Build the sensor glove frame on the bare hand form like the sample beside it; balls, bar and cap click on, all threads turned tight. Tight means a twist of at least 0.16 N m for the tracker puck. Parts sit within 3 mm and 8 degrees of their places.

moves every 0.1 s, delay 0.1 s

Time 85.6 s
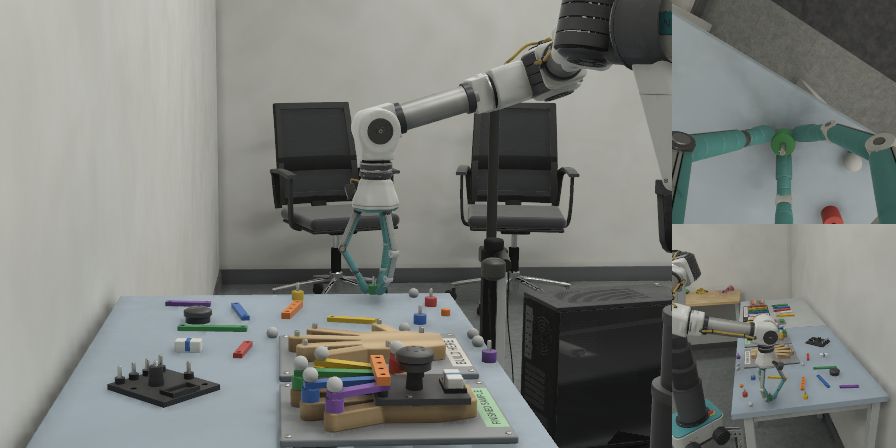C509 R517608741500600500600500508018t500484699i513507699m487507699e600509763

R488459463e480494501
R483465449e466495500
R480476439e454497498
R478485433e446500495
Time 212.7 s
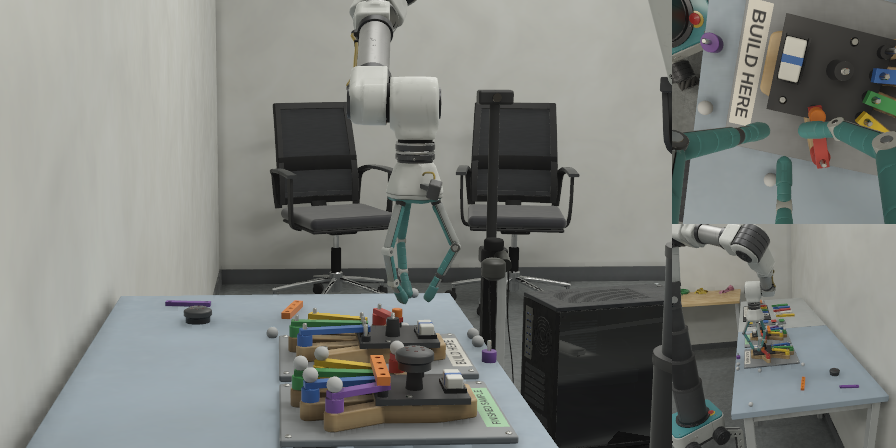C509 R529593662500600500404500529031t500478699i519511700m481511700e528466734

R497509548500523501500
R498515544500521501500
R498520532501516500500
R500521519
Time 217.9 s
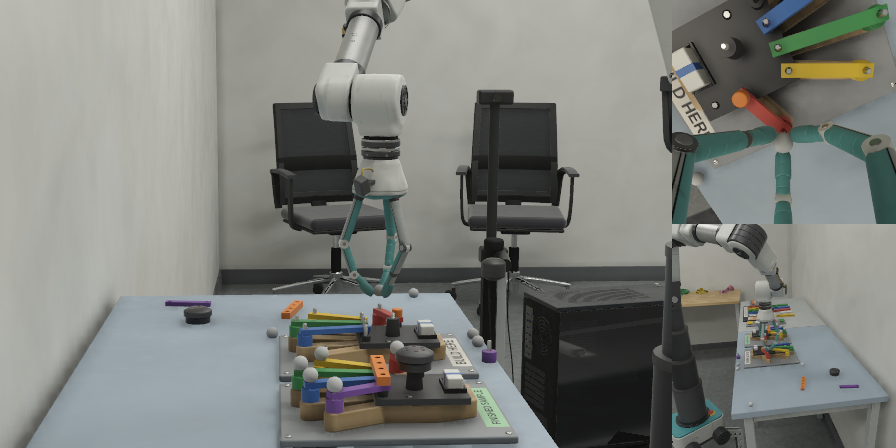C509 R516593663500600500438500578015t500486699i511506699m487506700e527465733

R501510500
R501505500t500503499i497498498
R502502500t500502499m503498498
Ri498499499m503498499
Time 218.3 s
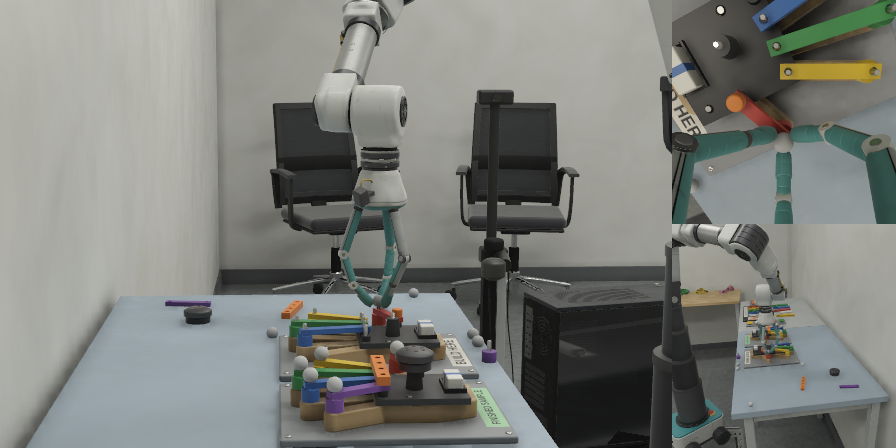C509 R516596663500600500438500578015t500486699i512506699m488507700e526467731

Rt500503499i497498499m504498498
Rt500504499i496498499m505497498
hold
Rt500507498i491495497m509494497
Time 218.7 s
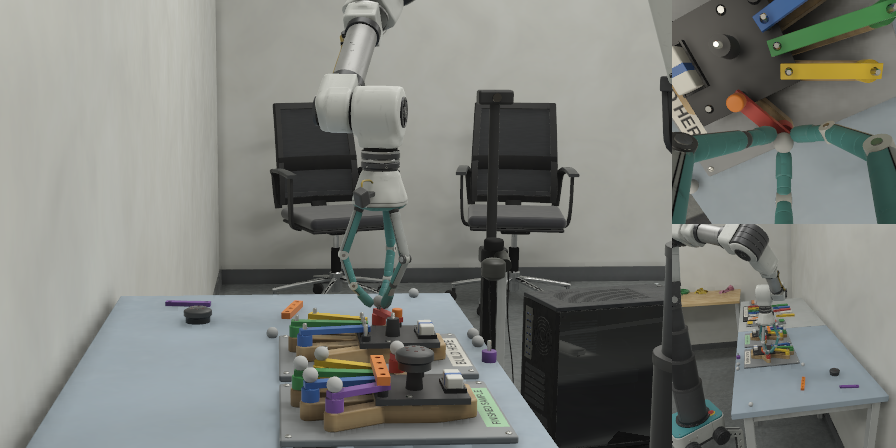C509 R516596663500600500438500578015t500486699i512506699m488507699e526467731

R501501499t500511496i486492494m514491494
Rt500505499i493496498m507496498
Rt500499500i501501500m500501500
R502500500t500498500i502501500m499501500
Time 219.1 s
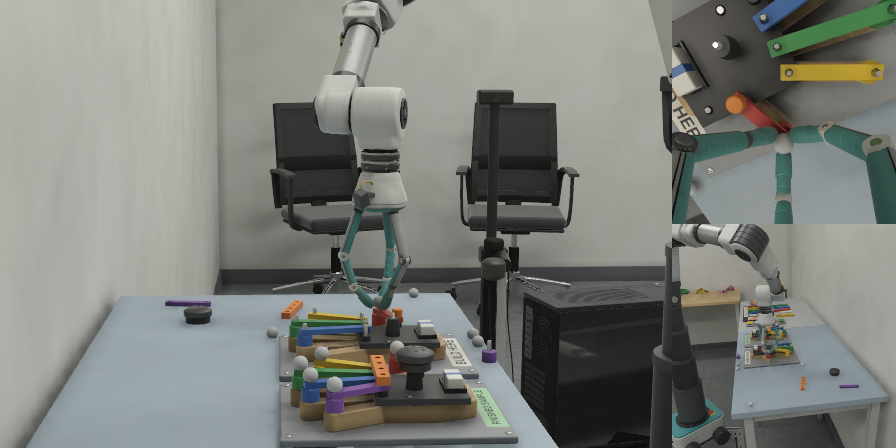C509 R516597662500600500438500578015t500486699i512506699m488507699e526467730

Rt500498500i502501500m498501500
Rt500498500i502501500m498501500
Rt500497500i503502500m497501500
Rt500497500i503502500m497502500
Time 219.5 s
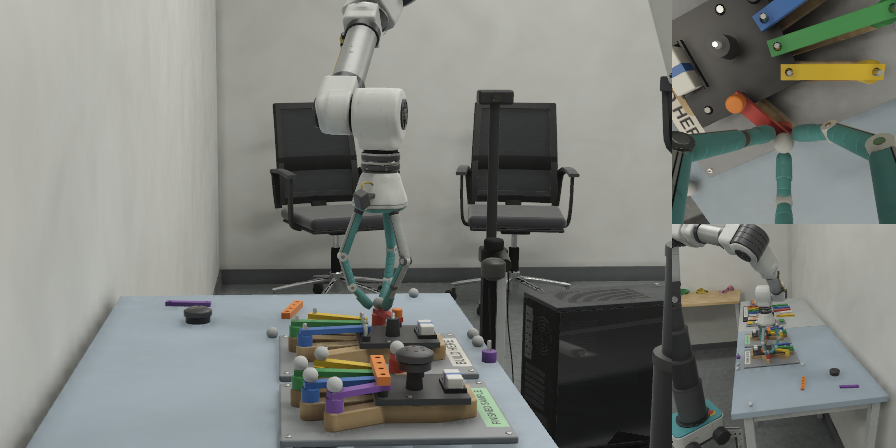C509 R516597663500600500438500578020t500483699i514508699m486508699e526467730

Ri503502500
R501496500
R501491500t500499500
R502486500
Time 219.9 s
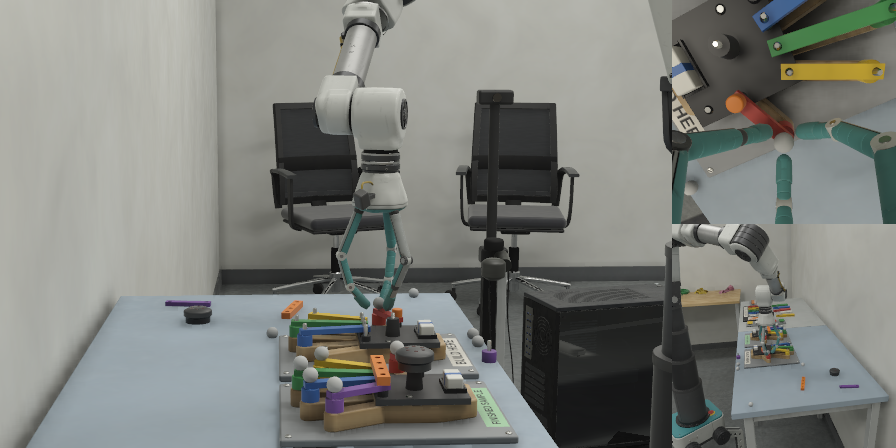C509 R516596663500600500438500578026t500481699i517510699m483510699e526467731

R503484500
R503486500
hold
hold
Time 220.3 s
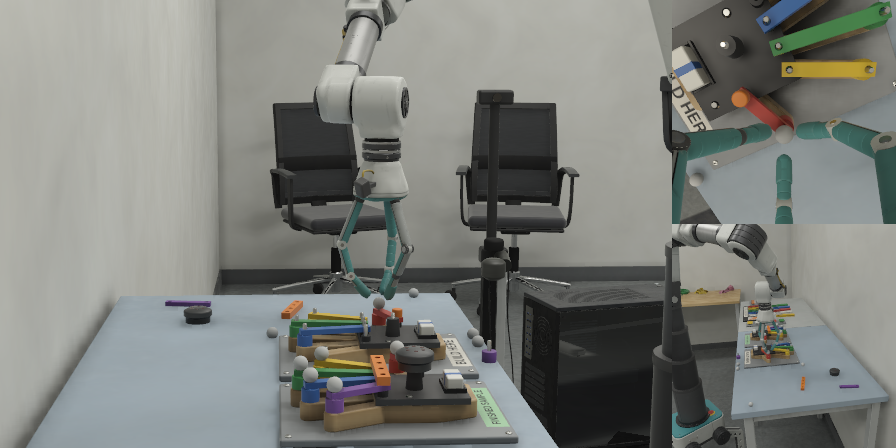C509 R516592663500600500438500578027t500480699i517510699m483510699e527465733

R501498499
Rt500504500i496498500m504497500
hold
Rm504498500
Rt500504500i496498500m504498500
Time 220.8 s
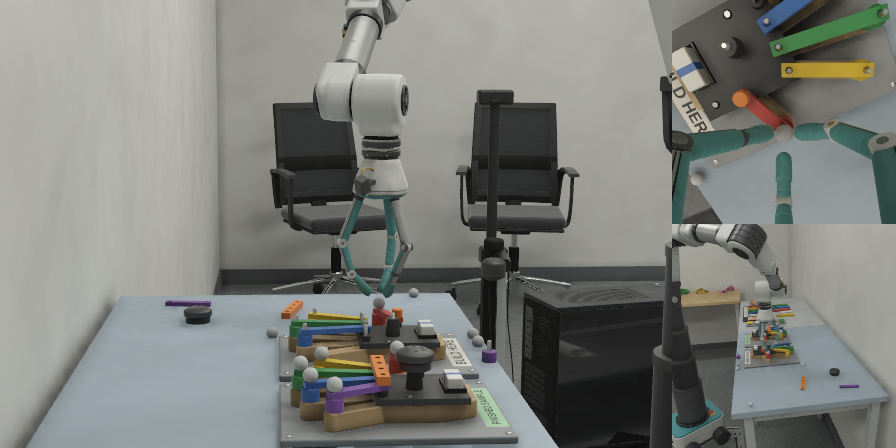C509 R516592663500600500438500578019t500484699i514508699m487507699e527465733

Rm504498500
Rt500504500i497498500m504498500
Rt500504500i497498500m504498500
Ri497498500m504498500
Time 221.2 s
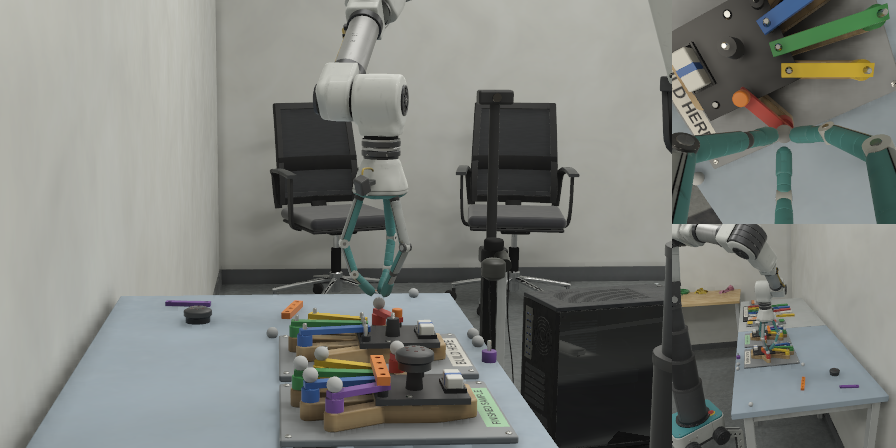C509 R516592663500600500438500578010t500488699i510506699m491505699e527465733

Rt500504500i496498500m504497500
Rt500504500i496498500m504497500
Rm504498500
Rt500504500i496498500
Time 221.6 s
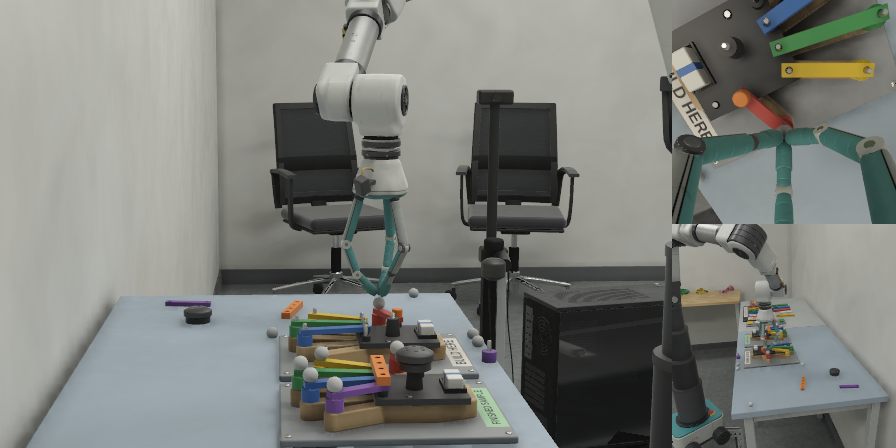C509 R516592663500600500438500578000t500493699i506504700m495503700e527465733

R502501500t500504500i496498500
R502504500t500503499i496498498m506496497
R502505500t500505498i493496497m508495497
R501504499
Rm508495497
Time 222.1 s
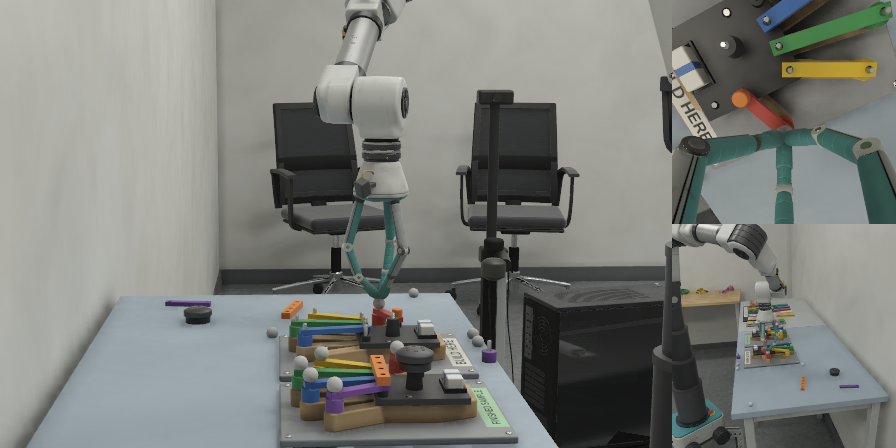C509 R516593663500600500438500578000t500494699i506503699m496503700e527466732

Rt500508497i490494496m512493495
hold
hold
R502506500
R502512500
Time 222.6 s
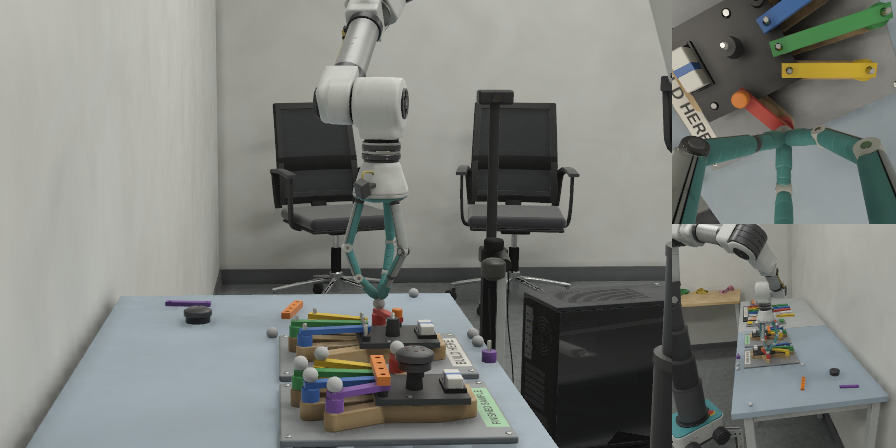C509 R516593663500600500438500578000t500495699i506503699m496502700e527466732

R503517501
R503520501
R502520501t500507498
R502520502501500499500
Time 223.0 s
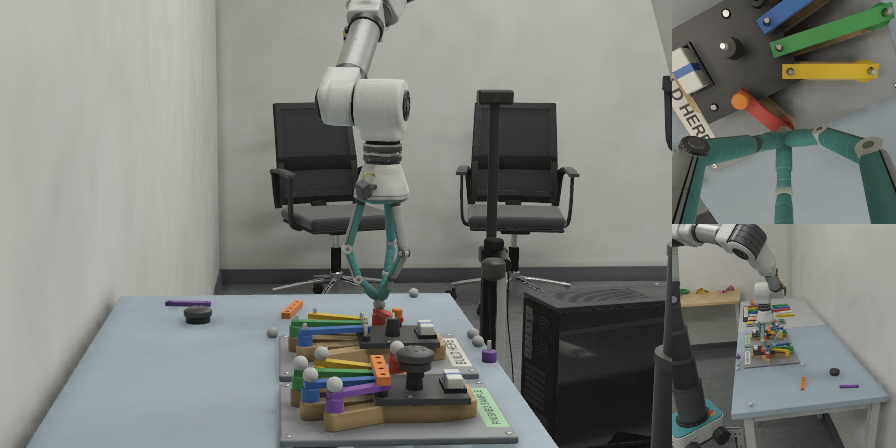C509 R517594662499600499438500578000t500496698i506504698m495503698e527466732

hold
hold
hold
R501514502
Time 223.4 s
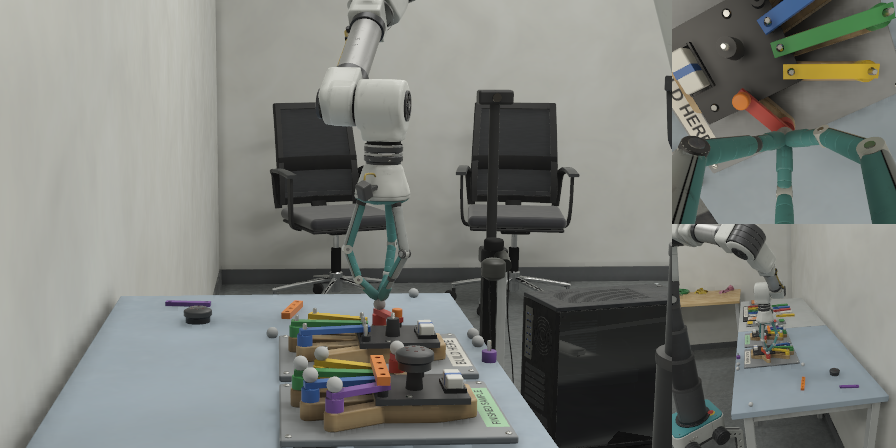C509 R517594662499600500438499578000t500496698i506504698m495503698e526466732

R501507502i490494498
R500500501t500503499i494496499m508495498
R500493501t500497500i500500501m500499500
R500486500t500493501i505503501m494503501
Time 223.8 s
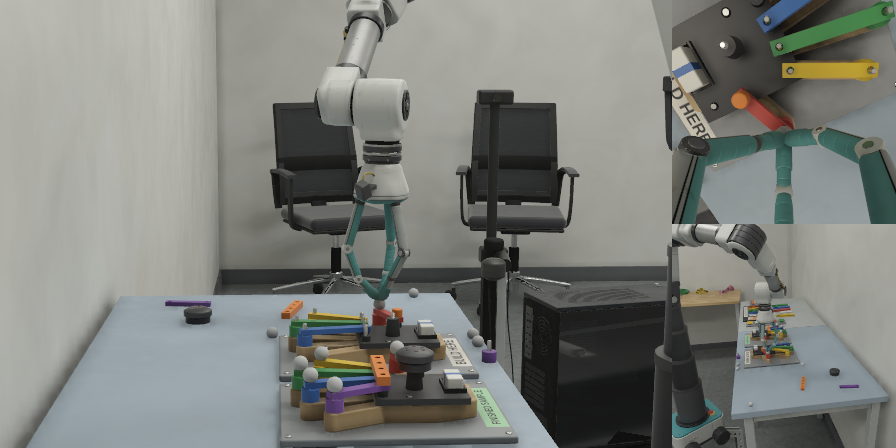C509 R516593663500600500438500578000t500494699i506503699m495503699e527466732

R497480500500502500500t500496500i503502500m496502500
R488480502500507500500t500493500i507504500m493505500
R477485505500512500500t500490500i509506500m490506500
R465490509500517500500t500490500i509505500
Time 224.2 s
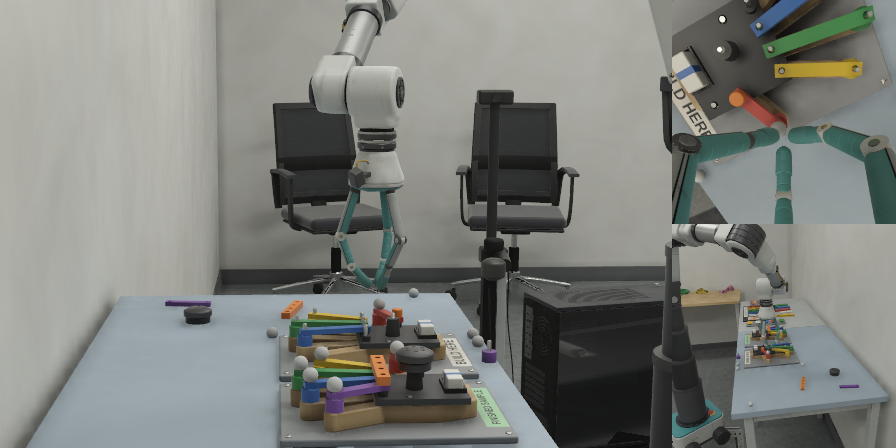C509 R514588663500600500441500581014t500486699i511507699m489506699e528464734

R459494510500520500500
R455496511500522500500t500498500m498501500
R455498511500523500500
R454499511500523501500
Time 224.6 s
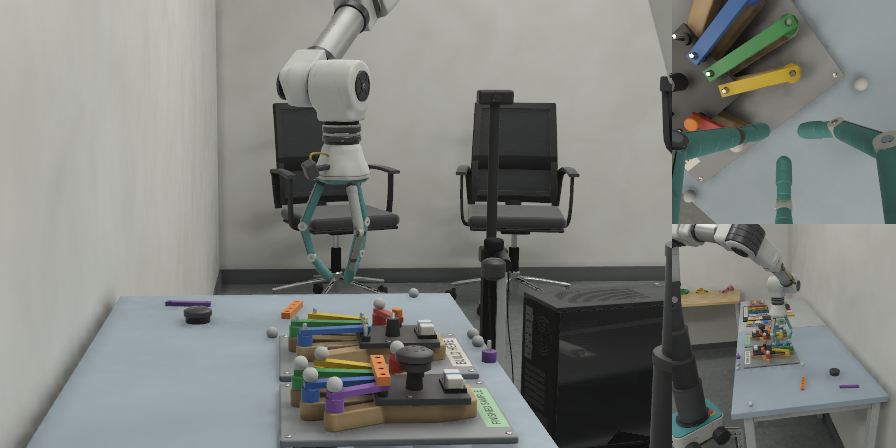C509 R500587667501600500461500592030t500478699i519511699m481511700e528463734

R454501511500522501500
R454507512500522501500
R456514511500521501500
R463524509500518501500
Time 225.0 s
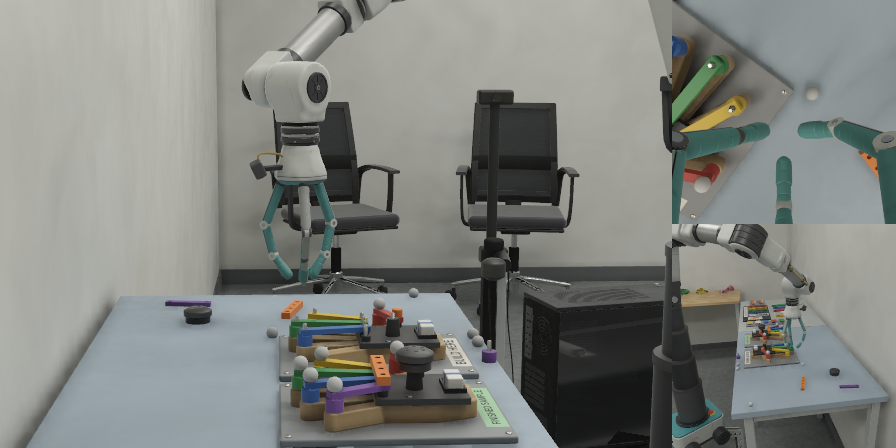C509 R482589671501600500489500599030t500478699i519511699m481511700e525466730

R471532506500514501500e485517477
R483532504500509501500
R492527502
R499516501
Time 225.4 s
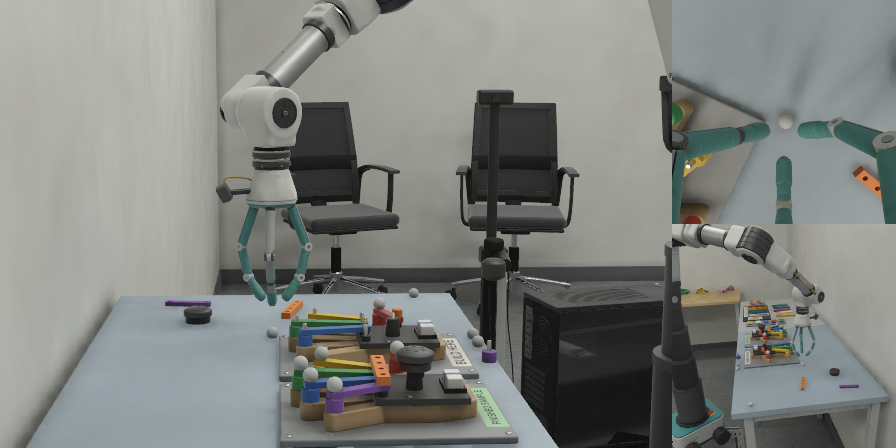C509 R474598672501600500502500600030t500478699i519511699m481511700e522470725

hold
hold
hold
hold
hold
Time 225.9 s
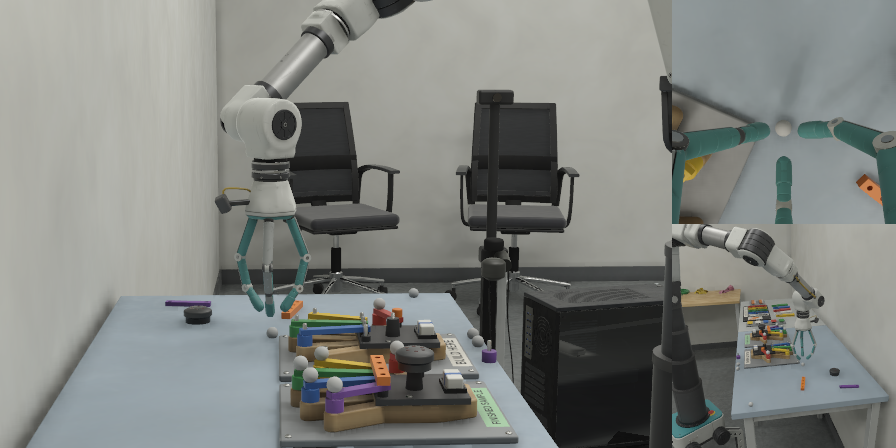C509 R474602673500600500502500600030t500478699i519511699m481511700e521471723

hold
R502498499
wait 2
R502505500
R503512500
R503518499
R502519499
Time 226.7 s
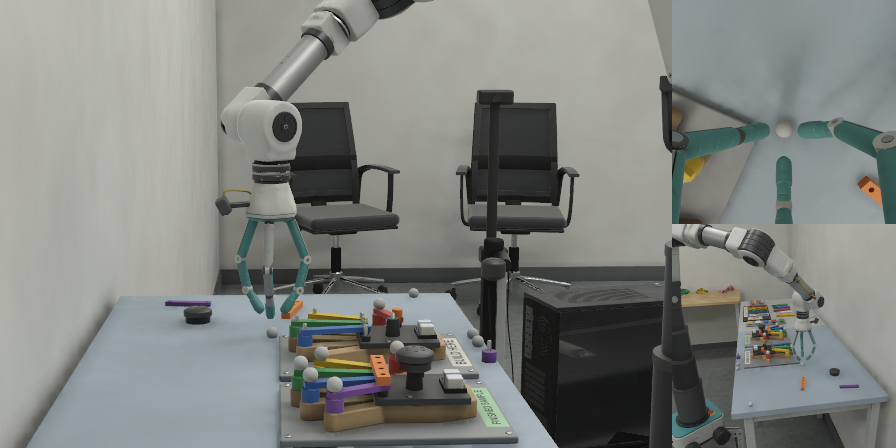C509 R474603673500600500502500600030t500478699i519511699m481511700e521472723

R502518499
R502516500
R502511500
R502505500
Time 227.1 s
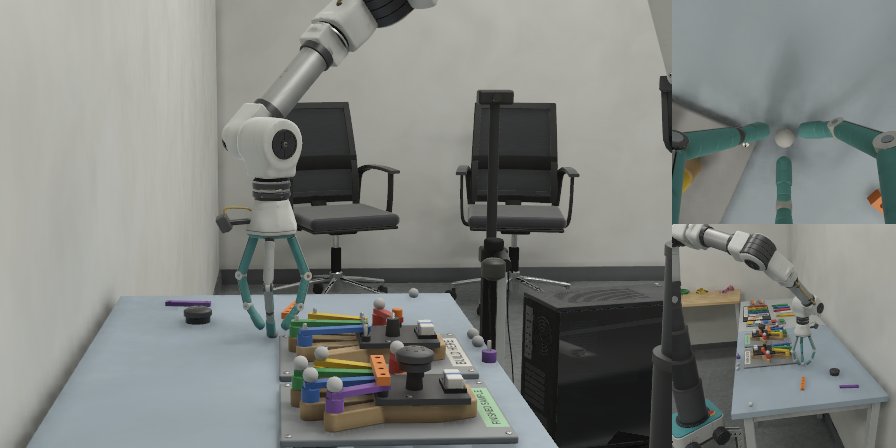C509 R474611672500600500502500600030t500478699i519511699m481511700e520476719

hold
Rt500502500i498499500m503499500
Rt500504500i496498500m505497500
Rt500504500
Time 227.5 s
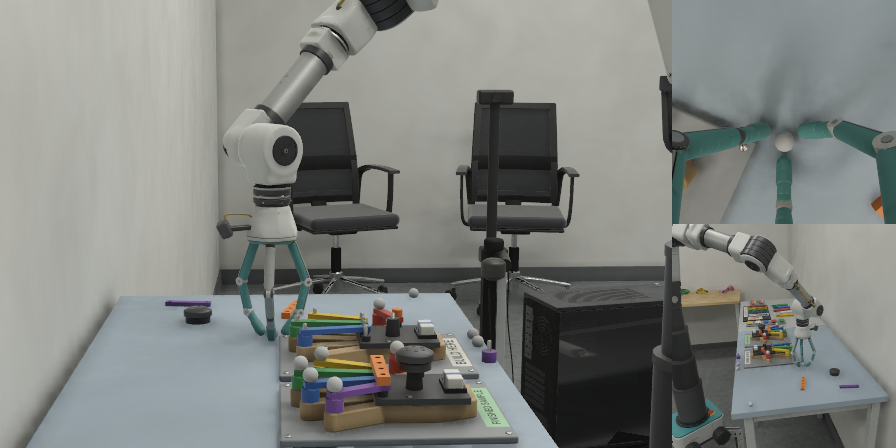C509 R474611673500600500502500600028t500479699i518510699m483510700e520477719

Rt500504500i496498500m504497500
Rt500504500i496498500
Rt500504499i495497499m505497498
Rt500501500i499499500m501500500
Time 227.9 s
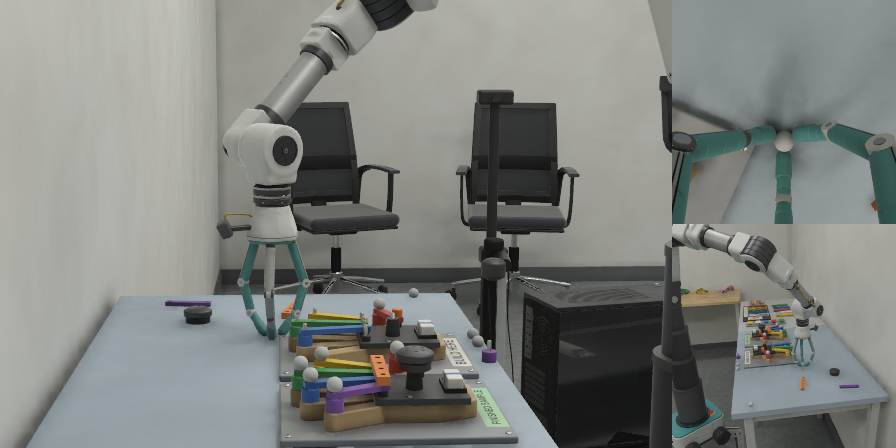C509 R474612673500600500502500600017t500485699i513508699m488507699e520477719

Rt500502499i497498499m504498499
Rt500503499i495497498m505497498
Rt500504499m505497498
hold
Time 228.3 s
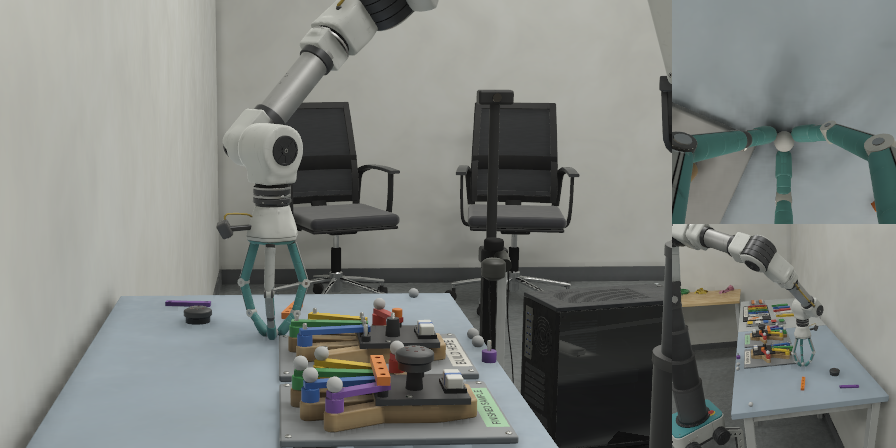C509 R474611673500600500502500600015t500485699i513507699m489506699e520477719

Rm504498499
hold
hold
R502491499
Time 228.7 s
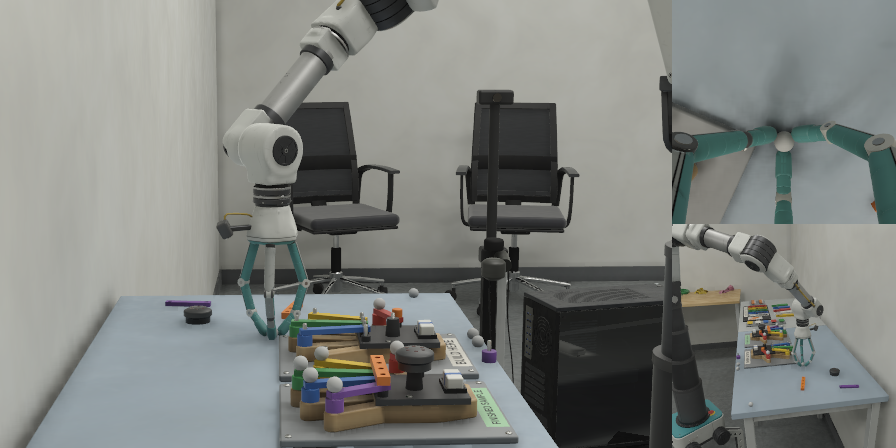C509 R474611673500600500502500600015t500486699i512507699m488506699e520477719

R502483499
R502470499
R504460497
R508451493
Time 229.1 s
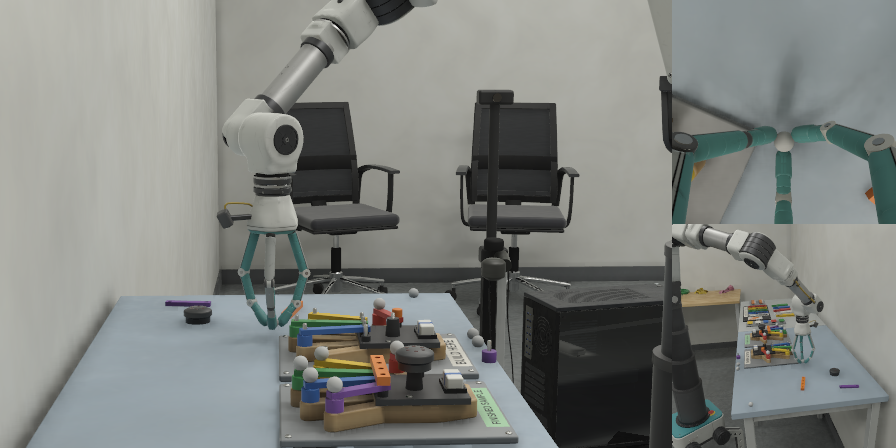C509 R474604672500600500502500600015t500486699i512507699m488506699e521473723

R514447487
R524454478
R532466469
R537481465
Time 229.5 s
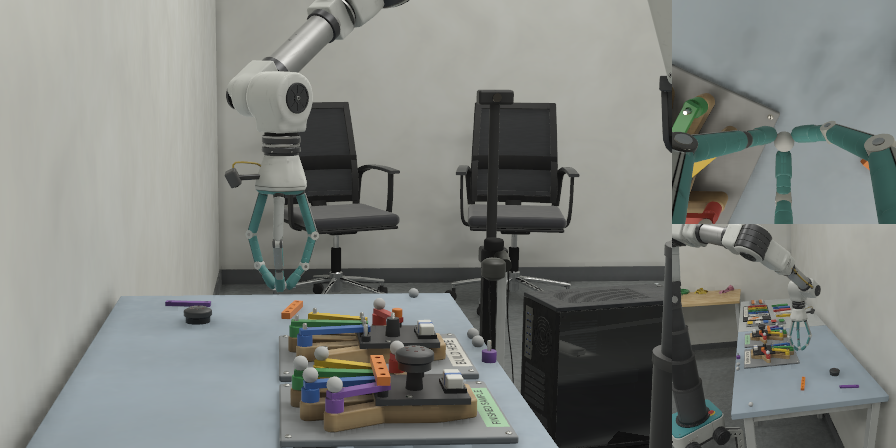C509 R479590668499600500502500600015t500486699i512507699m488506699e523467727

R535492465
R528500472e493504490
R521505480500500499500e493504490
Re495502493
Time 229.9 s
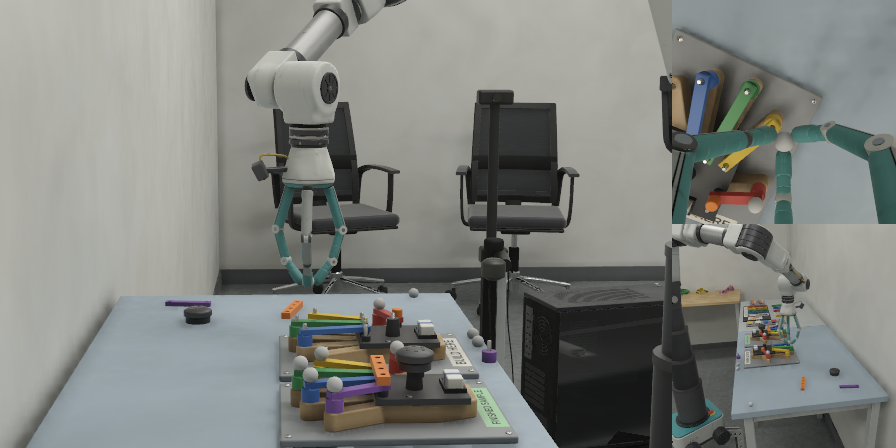C509 R490588656500600500502500600015t500486699i512507699m488506699e522467725

R507502495
hold
hold
hold
R501499500
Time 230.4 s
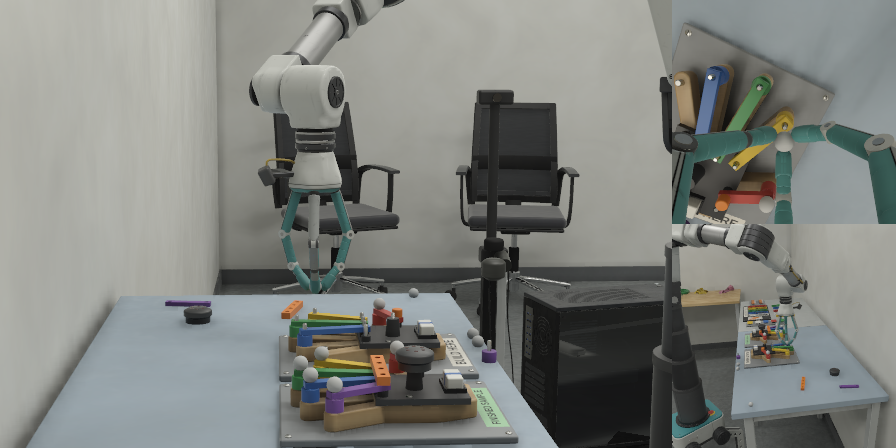C509 R492589655500600500502500600015t500486699i512507699m488506699e521467724

hold
hold
R501499500
hold
R501499500
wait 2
R501505500
R501511500
R501515500
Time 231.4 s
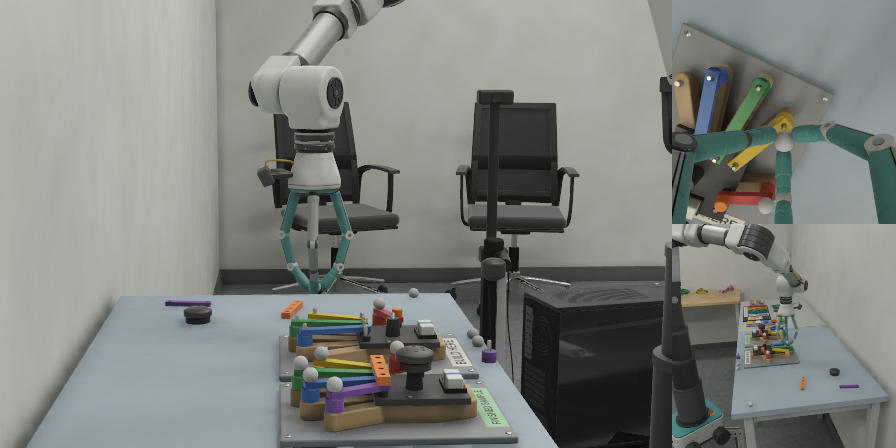C509 R492589655500600500502500600015t500486699i512507699m488506699e521468724

R502516500
R502513500
R502510499
hold
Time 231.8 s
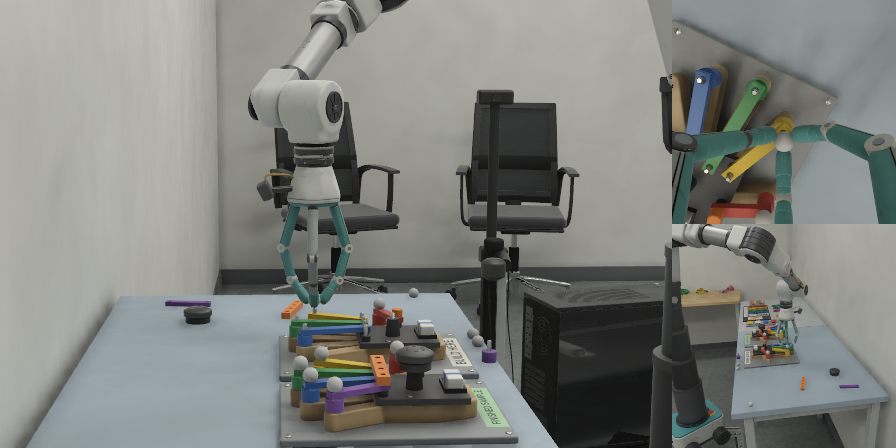C509 R492595655501600500502500600015t500486699i512507699m488506699e520470722

hold
hold
R501499500
hold
hold
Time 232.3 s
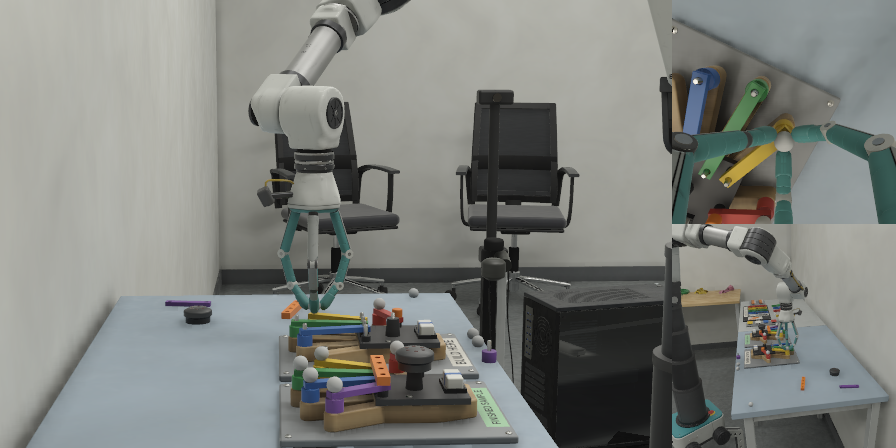C509 R492596655500600500502500600015t500486699i512507699m488506699e520470722

R502500500t500507498i491494497m509496497
R502501500m509495497
Rt500502499i497498499m503498499
Rt500499500i501501500m499500500
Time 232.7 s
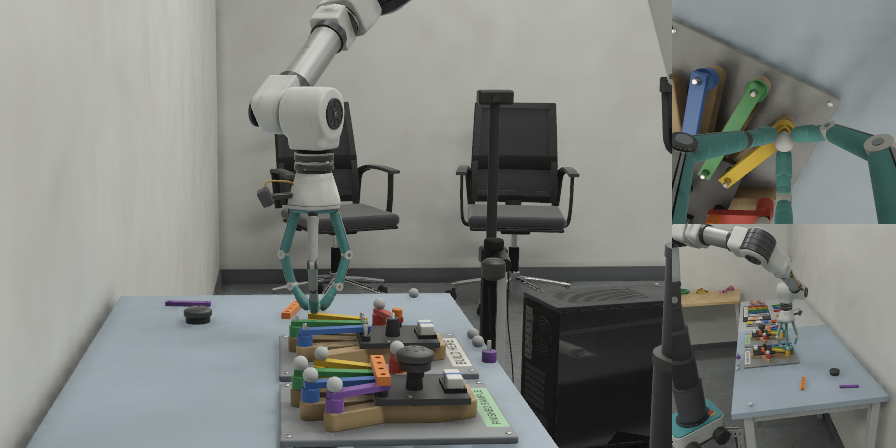C509 R492597656500600500502500600014t500486699i512507699m489506699e520471721

Rt500498500i502501500m498501500
Rt500498500i502501500m498501500
Rt500497500i502501500m497501500
Rt500497500i502501500m496502500
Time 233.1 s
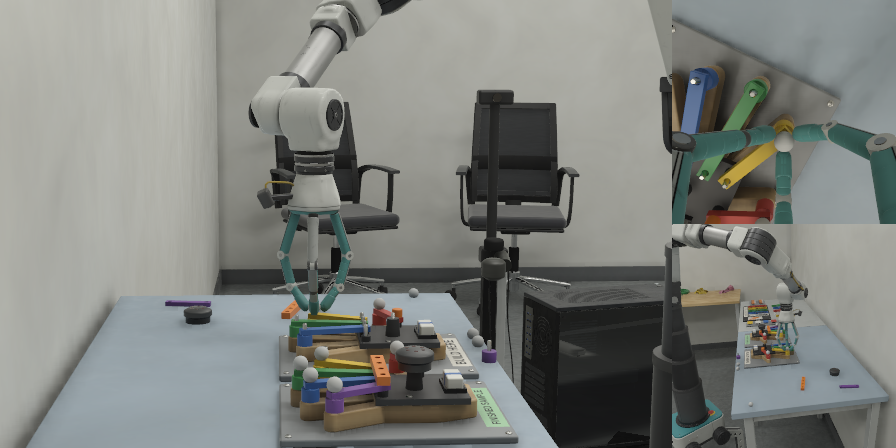C509 R492597656500600500502500600019t500484699i514508699m487507699e520471721

Ri502501500m497502500
R501498499t500499500m498502500
R501494499
R501489499
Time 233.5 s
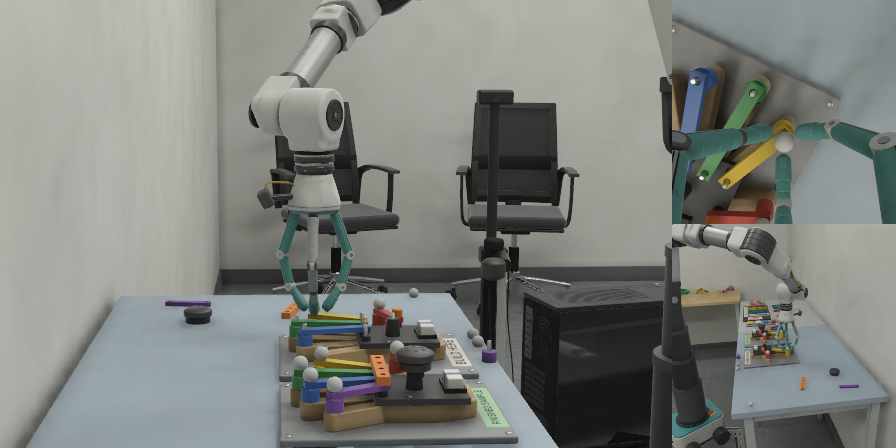C509 R491597655500600500502500600025t500481699i516509699m483510699e520471721

R502485500t500499500
R502484500
R502488500
hold
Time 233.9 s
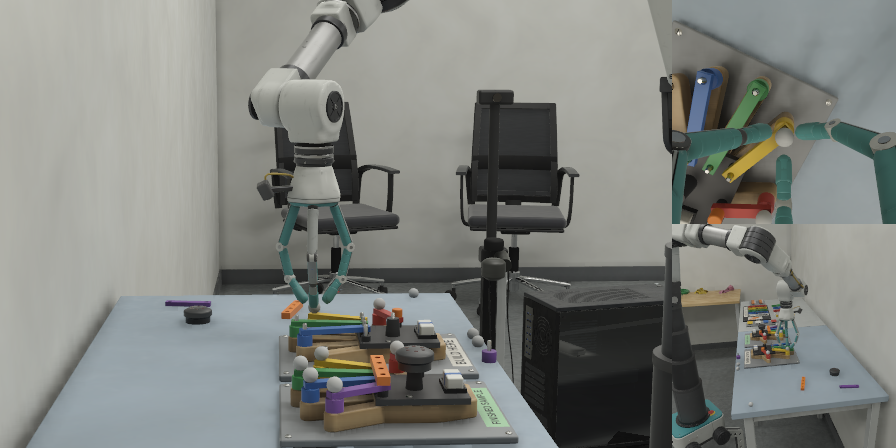C509 R492593655500600500502500600026t500480699i516509699m483510699e520469723

hold
Rt500502500i498499500m502499500
Rt500504500i497498500m504498500
Ri497498500
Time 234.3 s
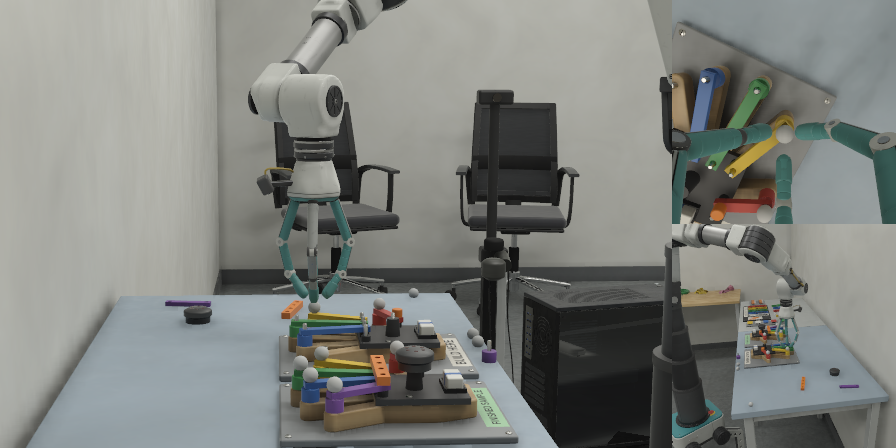C509 R491592655500600500502500600022t500482699i515509699m485509699e520469723

Rt500504500i497498500m504498500
Rt500504500i497498500m504498500
Ri497498500m504498500
Rt500504500i496498500m504498500
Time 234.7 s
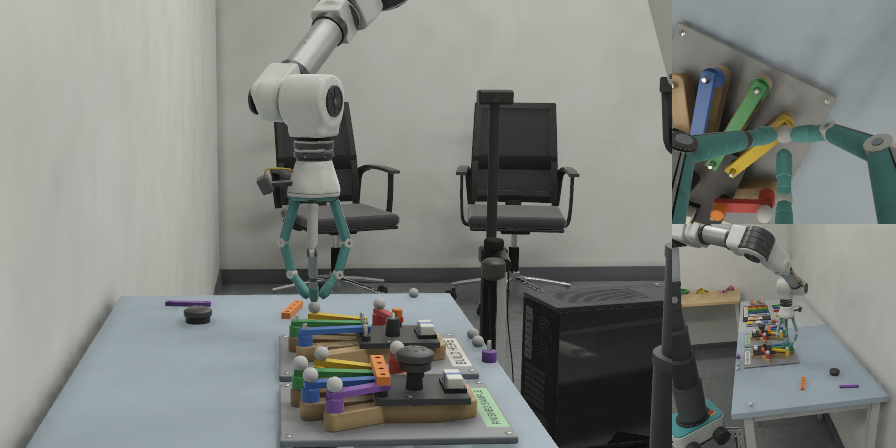C509 R491592655500600500502500600012t500487699i511506699m490506699e520469723

Rt500504500m504498500
Ri496498500m504498500
Rt500504500i497498500m504497500
Ri497498500m504497500
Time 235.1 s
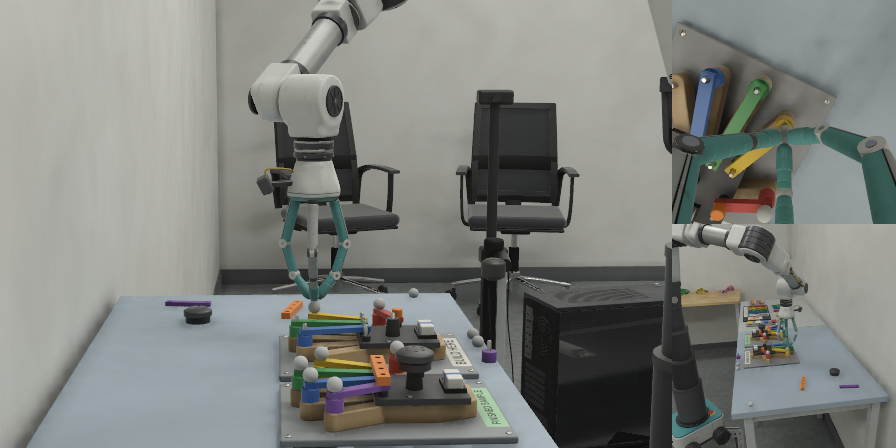C509 R491592655500600500502500600002t500492699i507504699m494504699e520469723

Rt500504500i496498500m504498500
R502499500t500504500i496498500m503498500
R502502500t500505500i496498500
R502505500t500504498i494497497m507495497
R501505500t500505498i493496497m509495497
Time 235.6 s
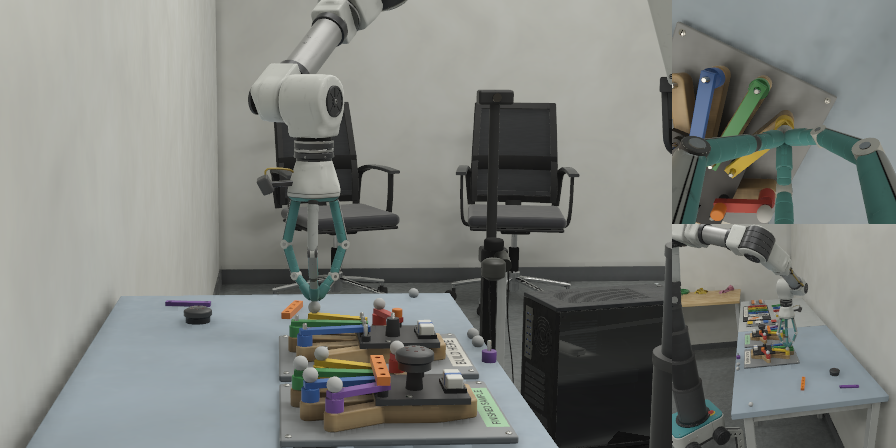C509 R492592655500600500502500600000t500494700i506503700m495503701e520469723

Rt500505498i493496497
Rt500508497i489494496m512493495
hold
hold
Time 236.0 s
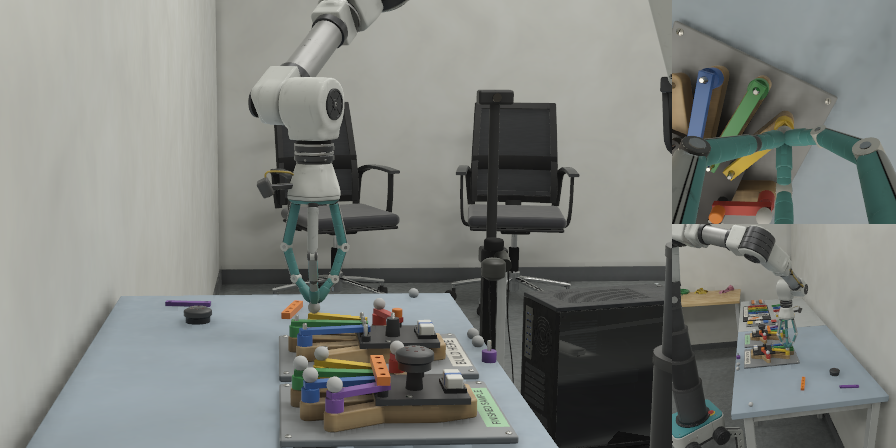C509 R491593655500600500502500600000t500495699i505503700m495503700e520469723

R502507500
R502512500
R503517500
R503521500
